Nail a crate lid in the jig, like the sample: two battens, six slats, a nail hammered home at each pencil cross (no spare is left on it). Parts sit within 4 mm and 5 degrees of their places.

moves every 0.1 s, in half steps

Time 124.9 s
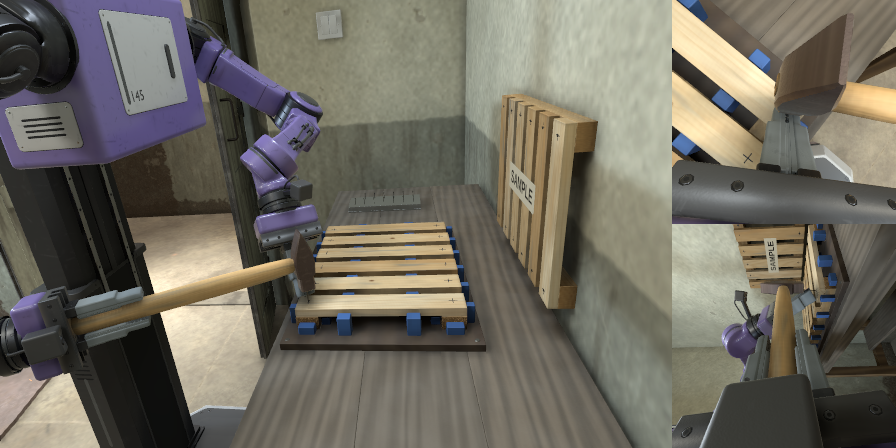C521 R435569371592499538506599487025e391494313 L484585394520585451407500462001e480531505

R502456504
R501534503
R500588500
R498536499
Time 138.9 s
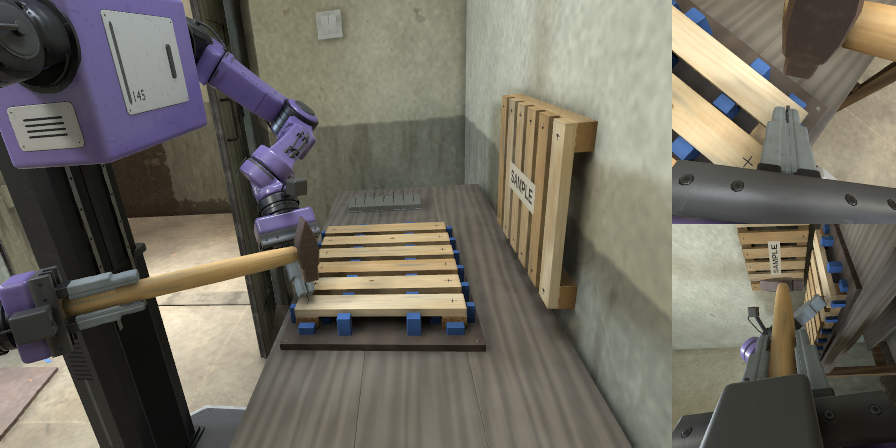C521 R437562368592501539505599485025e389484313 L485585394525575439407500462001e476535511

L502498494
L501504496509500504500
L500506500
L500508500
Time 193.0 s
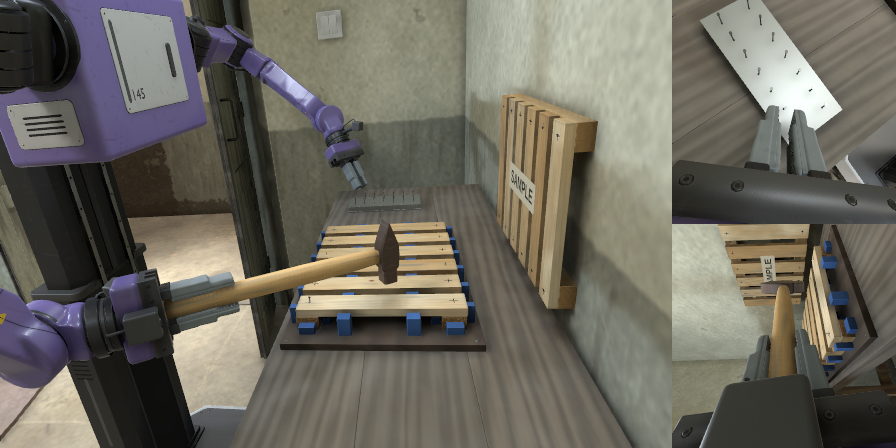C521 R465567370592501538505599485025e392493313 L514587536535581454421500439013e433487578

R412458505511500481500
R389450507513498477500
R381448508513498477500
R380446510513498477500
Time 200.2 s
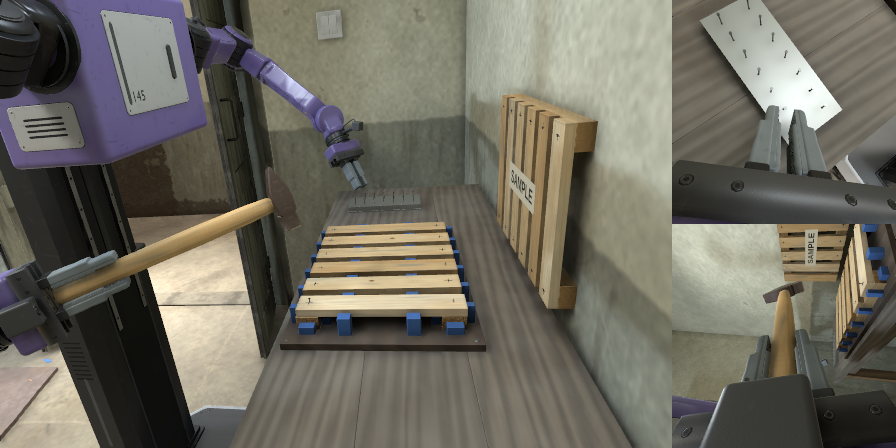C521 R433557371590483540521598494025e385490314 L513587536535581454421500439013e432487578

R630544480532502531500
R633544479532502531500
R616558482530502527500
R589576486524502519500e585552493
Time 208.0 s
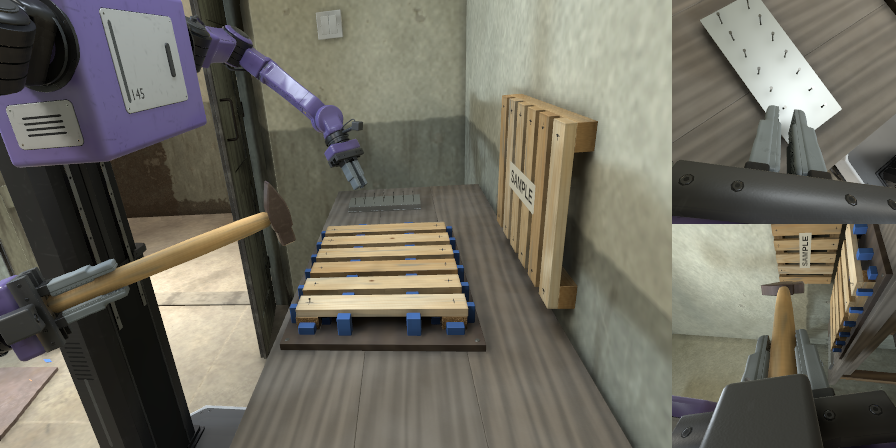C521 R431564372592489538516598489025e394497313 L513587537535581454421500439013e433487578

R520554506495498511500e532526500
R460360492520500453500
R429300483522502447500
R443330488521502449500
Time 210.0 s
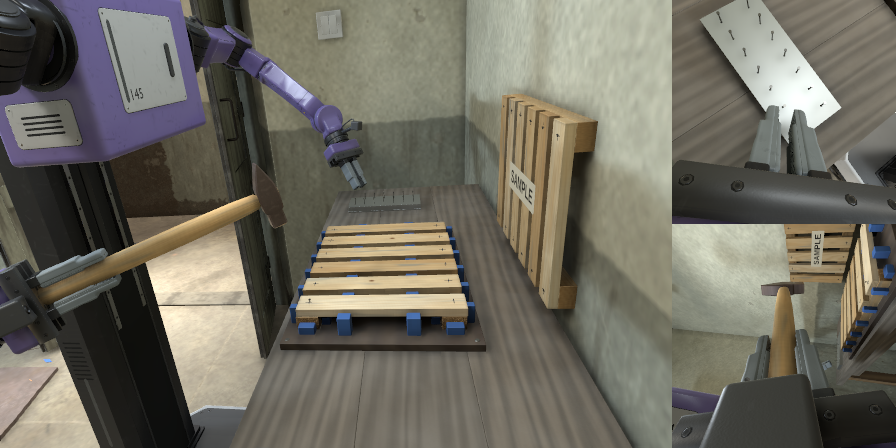C521 R427554372590477538527596493025e388492313 L513587537536581454421500439013e433487578

hold
hold
hold
hold
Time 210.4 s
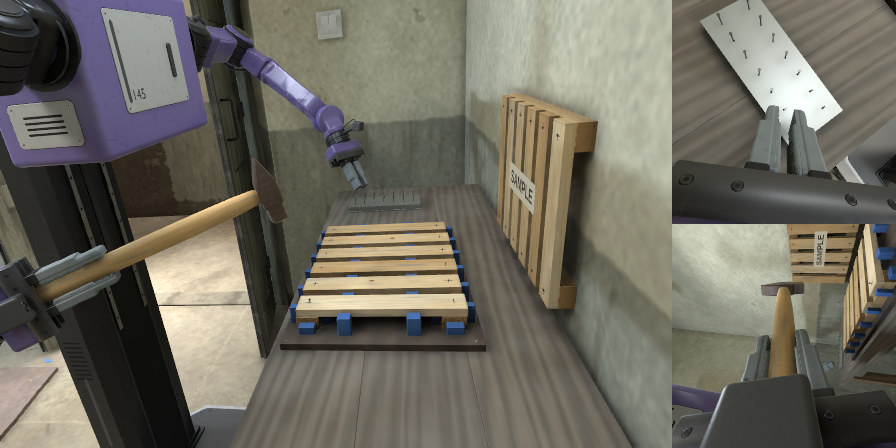C521 R428553371590477538528596494025e387491313 L514587536535581454421500439013e433487578

hold
R499488497503500492500
R504500498502500497500
R533598508490500525500
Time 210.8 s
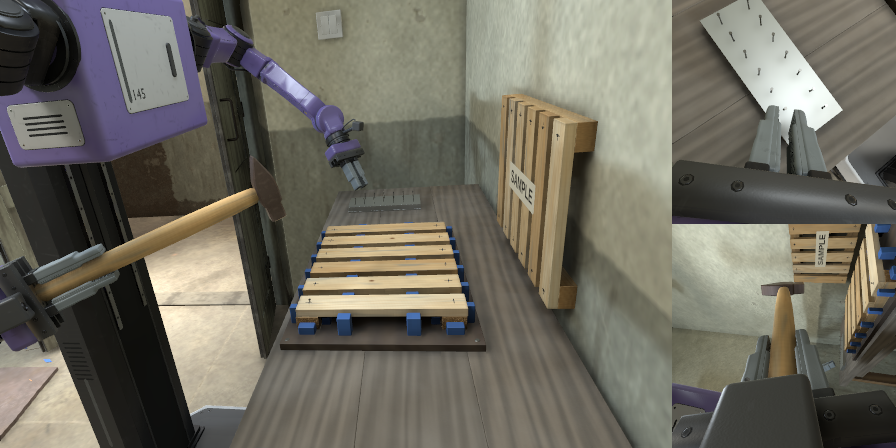C521 R428553371589476538528596494025e387491313 L514587536535581454421500439013e433487578

R567720519476500561500
R561696517
R511518502499498502500
R451334486522500450500
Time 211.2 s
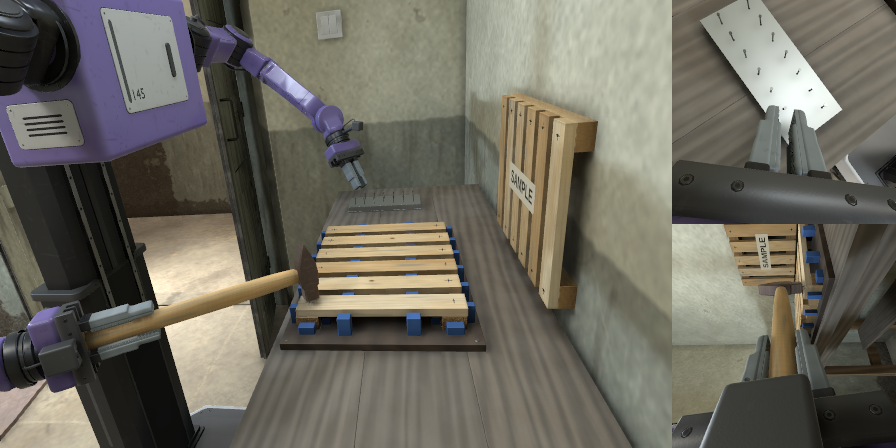C521 R436576373592497539509599487025e403505314 L514587536535582454421500439013e432487578

R431302484522500447500
R452360492517500454500
R505532506498500503500
R562688516478500553500e611588501
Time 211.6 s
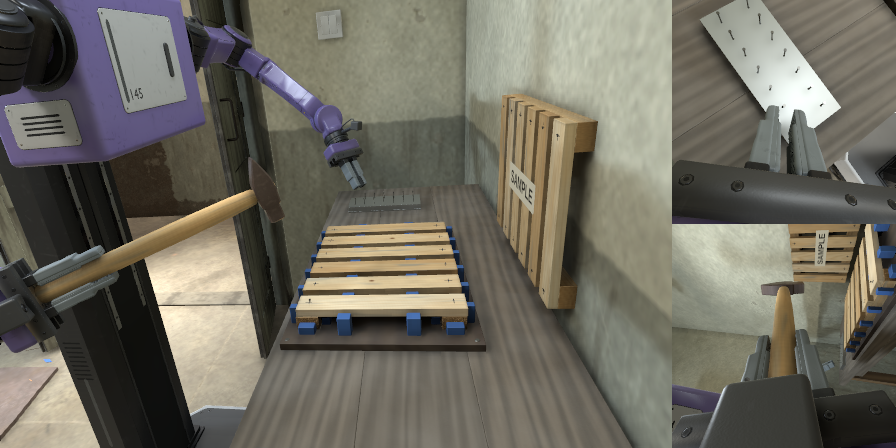C521 R428555372590478538527596493025e389493313 L513586537536581454421500439013e433487578

R571716517476500561500e623596504
R521552505495498511500e529524500
R456354490521500451500e421434499
R428300482522500447500e369382498
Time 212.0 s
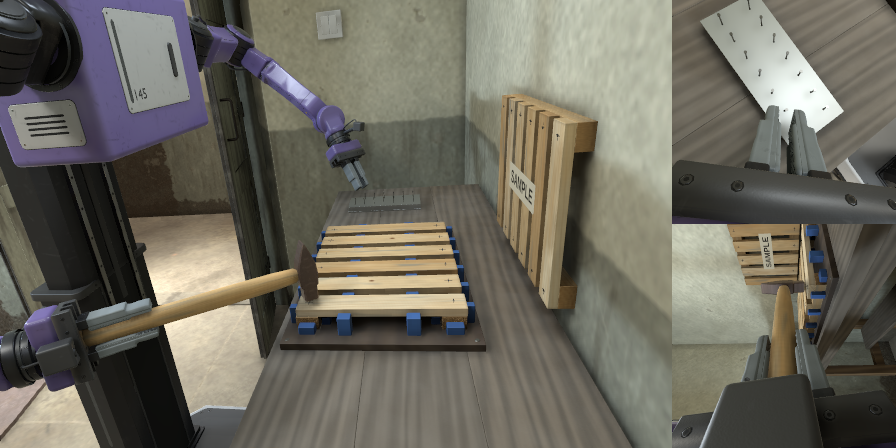C521 R434572372592496539510599488025e398501313 L514587536535582454421500439013e433487578

R446338487e406418503
R498502503502498494500e514506500
R556672517483500546500e603586498
R573722521476500561500e627606502
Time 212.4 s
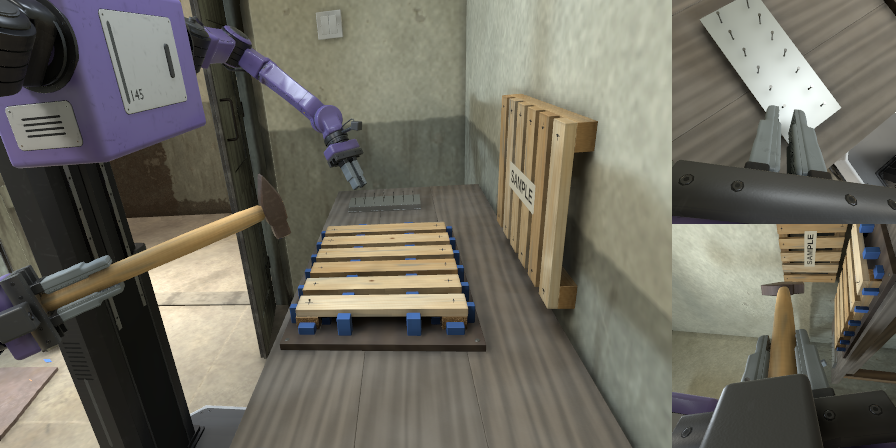C521 R430562372591486539519598491025e391495313 L513587537535581454421500439013e432487578

R523562509495500514500e542536499
R458356491518500452500
R429302483523500445500
R451354491517500454500
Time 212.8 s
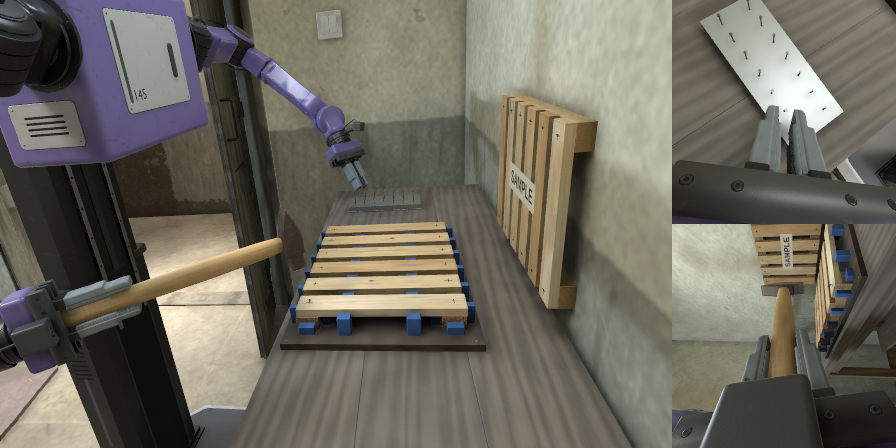C521 R431560371591485538520598491025e390494313 L514587536535581454421500439013e433487578

R510542507498500506500
R568714517476500561500e611596503
R560684514479500551500e595582502
R503494499502498494500e499494497
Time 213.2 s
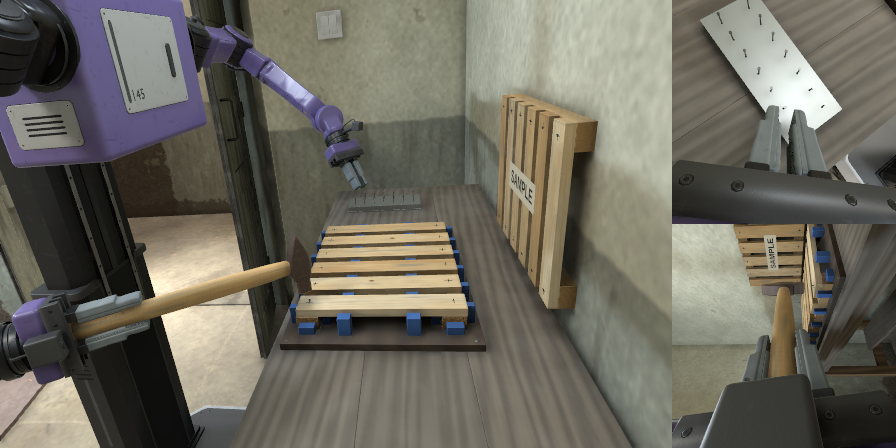C521 R435576373592500539506599485025e399503313 L514587536535582454421500439013e432487578

R446332487521500449500e412416501
R437320486521500449500e397400498
R458380493e446446504
Re482482502
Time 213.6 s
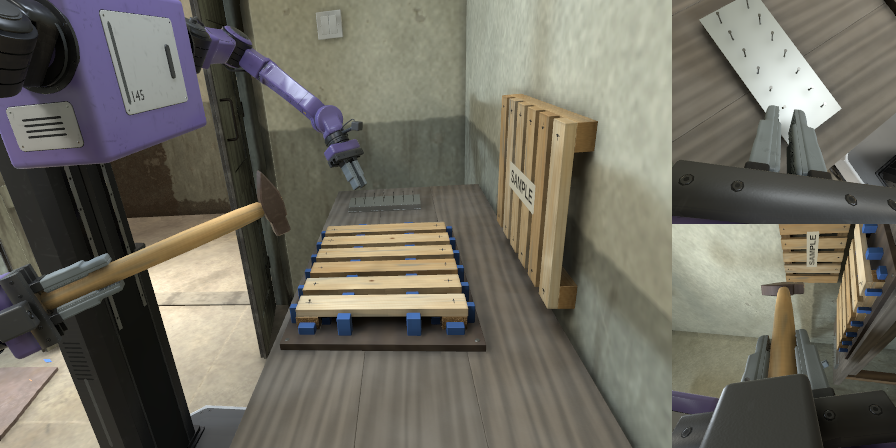C521 R428555371590478539527596494025e387492313 L513587537535581454421500439013e432487578

Re497492501
Re506498499
Re508498498
Re508498498
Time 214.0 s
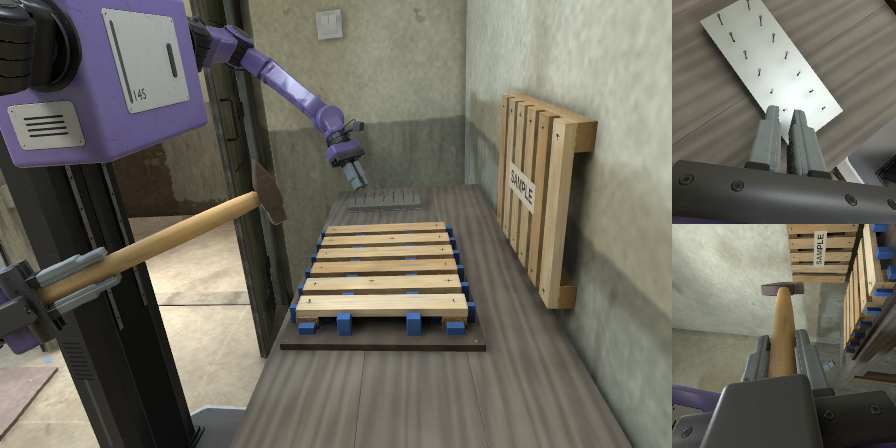C521 R428554371589476538528596495025e386492314 L514587536535581454421500439013e433487578

R497492501
hold
hold
R500488500503500492500
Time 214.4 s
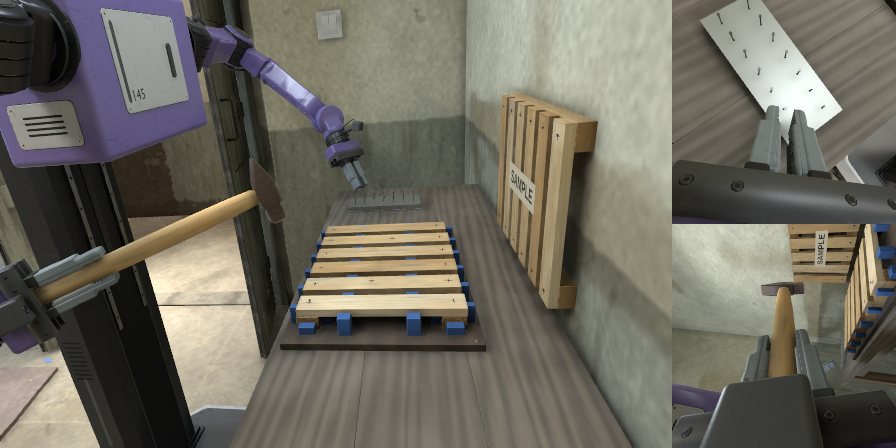C521 R428554371589476538528596495025e386492314 L514587536535581454421500439013e432487578

R496486502
R515542506496500509500
R541622511485500533500e599562493
R562696516476500556500e636596503
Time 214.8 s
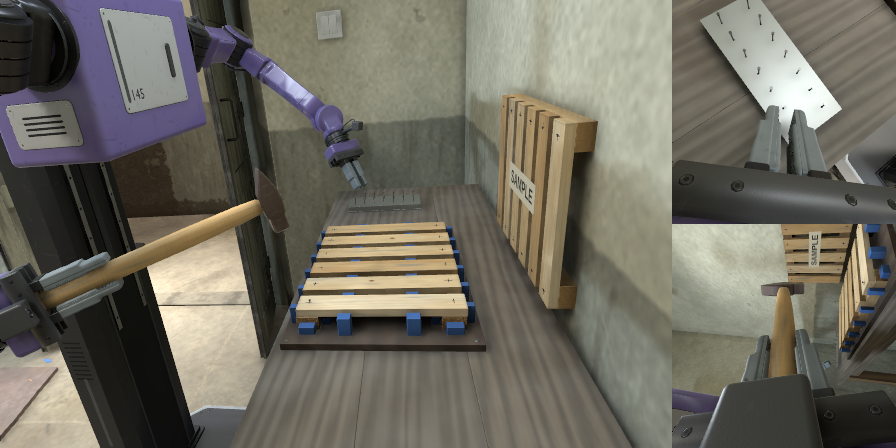C521 R429559372591482538522597492025e392495313 L513587537535581454421500439013e433487578

R565708518475500558500e624594514
R528582509492500519500e556544507
R478430497511500476500e463472494
R436310483522500450500e368394488
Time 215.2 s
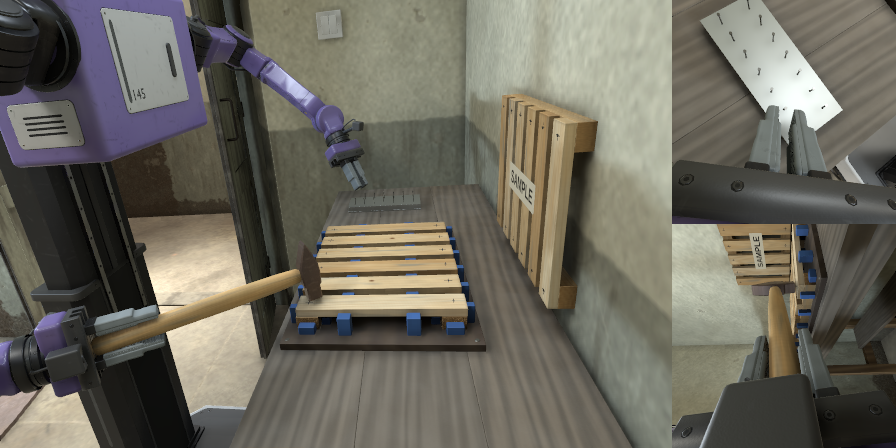C521 R436577374592498540509599486025e405506314 L514587536535581454421500439013e433487578

R430300482523502445500e349380498
R451356491e387416505
R492486502502500494500e494490501
R541624511486500534500e593564495
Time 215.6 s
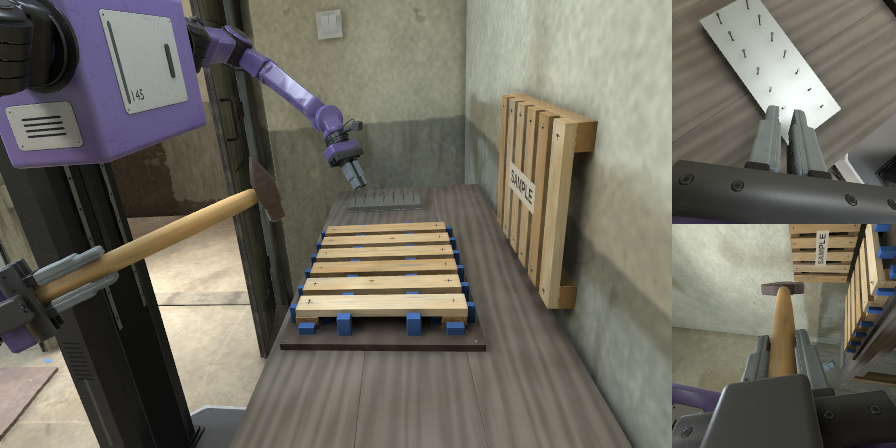C521 R427554372589476538528596494025e386492314 L513586536535581454421500439013e432487578

R574728516473500564500e658612503
R558676515482500548500e621588507
R505506506503500495500e520512499
R446342490520500453500e398418493
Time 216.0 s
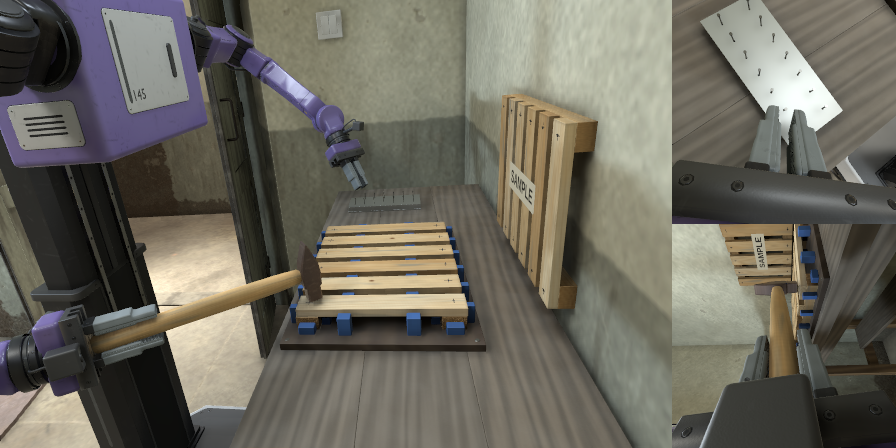C521 R436578373592498540508599486027e404506314 L514587536535582454421500439013e432487578

R429296483521502444500
R446340490517500454500
R491486499502500494500e493486500
R546642510485500540500e586562498
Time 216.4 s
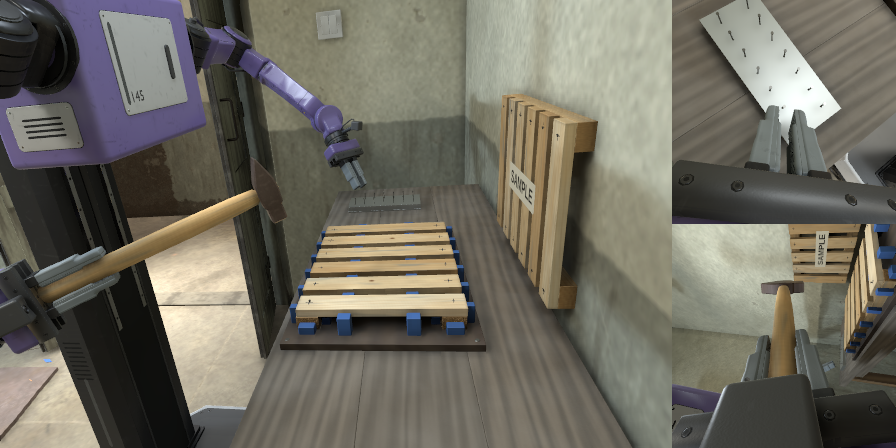C521 R427554372589476538528596494025e388493313 L513586537536581454421500439013e432488578

R575738517473500569500e635606508
R539620510486498531500e577554501
R477416494510498471500e463462497
R432302485521500444500e380390495
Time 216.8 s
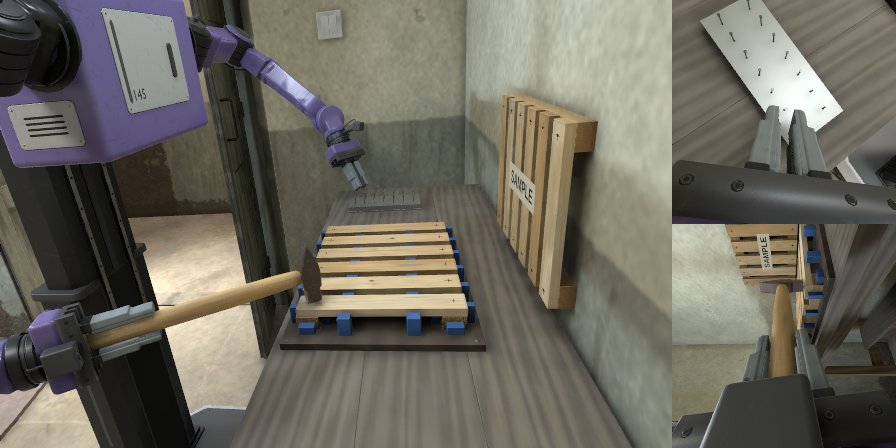C521 R435575373592496539510599487026e401504314 L514587536535582454421500439013e432487578

R436314488521500449500e386396500
R477446499505500482500
R537622510487500533500e569556498
R576734516474500567500e626606506
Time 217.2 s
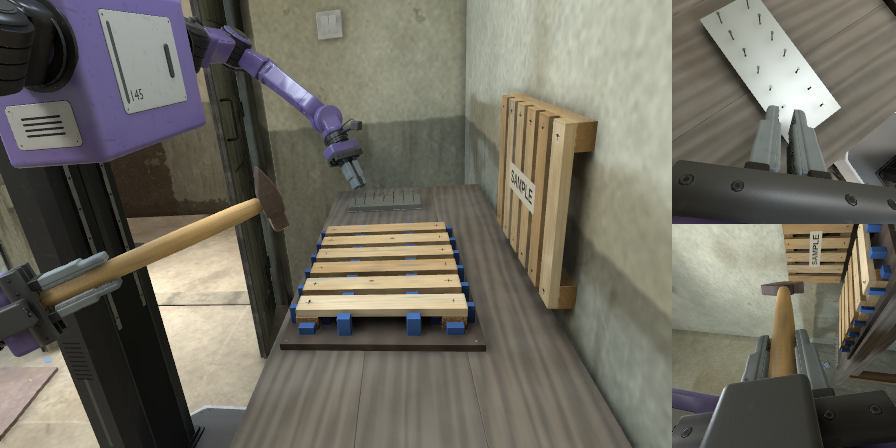C521 R429560372591482538523597491025e391495313 L513586537536581454421500439013e432487578

R542620509487500533500e559554502
R476408496514500466500
R431304487524500444500
R439318490521500444500
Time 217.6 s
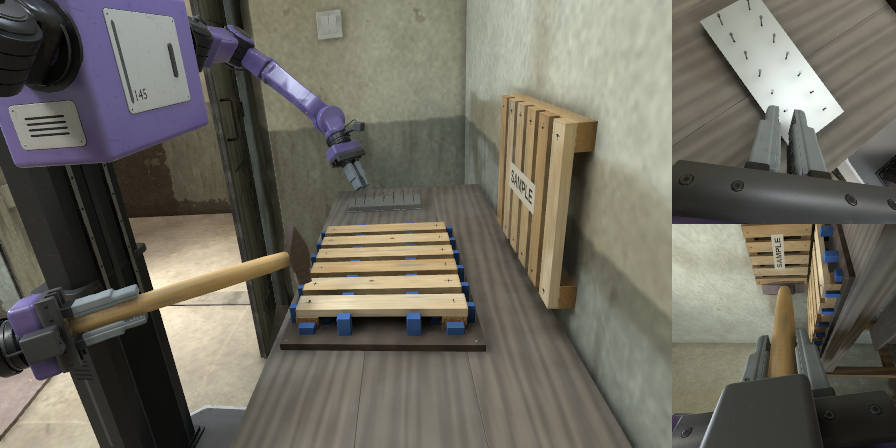C521 R432564372592488538517598490025e393496313 L514587536535582454421500439013e433487578

R489480502503500488500
R551668513481500545500
R570716514476500561500
R521552502495498511500
